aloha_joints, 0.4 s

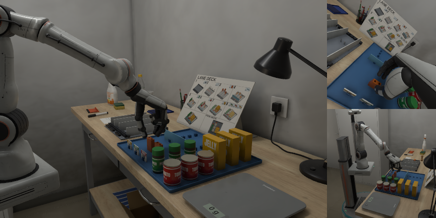R joints 38 -1 122 21 33 -54, 512 -262 86, -1 0 -100, 97 -25 -1, 32, tips 21 40 177, 34 93 178, 9 93 178, -14 57 93, -30 56 84. Torso joints 475. Base. Camera -159 -1023 423, 68 70 -23, 71 -70 -2
[0.663, -0.025, 2.122, 0.368, 0.583, -0.948, 0.24, 0.021, 0.040, 0.177, 0.034, 0.093, 0.178, 0.009, 0.093, 0.178, -0.014, 0.057, 0.093, -0.030, 0.056, 0.084, 0.475, 0.000, 0.000, 0.000]

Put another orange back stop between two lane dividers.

[0.659, -0.025, 2.126, 0.364, 0.576, -0.935, 0.23, 0.021, 0.040, 0.177, 0.033, 0.093, 0.178, 0.009, 0.093, 0.178, -0.014, 0.057, 0.093, -0.030, 0.056, 0.085, 0.475, 0.000, 0.000, 0.000]
